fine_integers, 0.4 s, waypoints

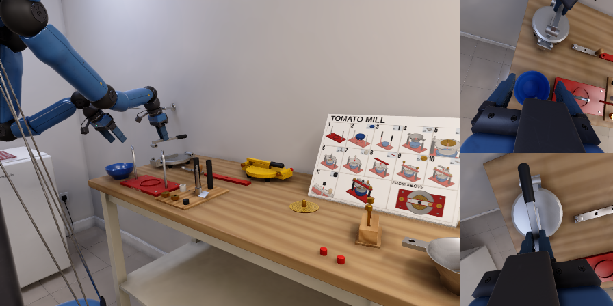R 623 134 143, 26 2 -97, 8 -100 0, 14. L 390 121 173, 57 6 -82, 23 -97 9, 84. Base. Camera -49 -1310 403, 58 78 -22, 80 -60 -5
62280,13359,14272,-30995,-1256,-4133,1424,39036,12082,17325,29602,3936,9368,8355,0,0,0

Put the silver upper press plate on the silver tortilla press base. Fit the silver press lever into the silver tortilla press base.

62290,13407,12502,-30992,-1259,-4154,0,39017,12182,15572,29598,3938,9376,8356,3,-4,-2
